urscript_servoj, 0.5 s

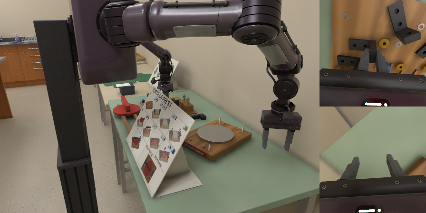R joints 95 43 -124 76 -61 10 68, 545 -320 969, 0 0 -100, -84 54 0, 60. L joints 81 63 -120 78 -52 4 115, 450 452 885, 0 0 -100, -14 99 0, 14. Torso joints 876. Base. Camera -64 -831 1396, 32 87 -37, 93 -36 -2
servoj([1.6553, 0.7438, -2.1584, 1.3269, -1.0645, 0.1828, 1.1866]) # right
rq_move(115) # right
servoj([1.4214, 1.0946, -2.0983, 1.3531, -0.9064, 0.0664, 2.0150]) # left
rq_move(223) # left
set_torso([0.876])
set_base([0.000, 0.000, 0.0000])

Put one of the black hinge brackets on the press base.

servoj([1.6558, 0.7455, -2.1583, 1.3294, -1.0643, 0.1816, 1.1871]) # right
servoj([1.4563, 1.1233, -2.0866, 1.3911, -0.9481, 0.0553, 2.0138]) # left
rq_move(254) # left
set_base([0.000, 0.000, 0.0001])
